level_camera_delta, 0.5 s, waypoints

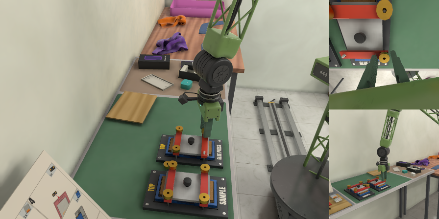R 139 603 736, 0 100 0, -12 0 99, 33. Base. Camera 1470, 0 57 82, 100 0 0

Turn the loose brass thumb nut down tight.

R500500500500500500488 B500500500
